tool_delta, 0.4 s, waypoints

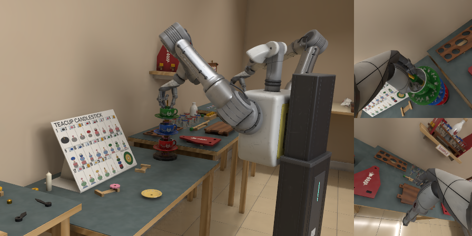R 365 239 2115, 0 100 0, -76 0 65, 104, tips 9 -10 133, 25 112 135, 7 113 135, -11 113 131. L -35 288 1860, 0 100 0, 91 0 -41, 25, tips 15 -30 134, 26 -71 136, 7 -71 135, -11 -43 71. Base. Camera 570, 1 19 98, 100 -5 0

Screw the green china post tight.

R500500500500500500500 L499499500500499539478t501486496i499510498m500509498r500499499 B500500500
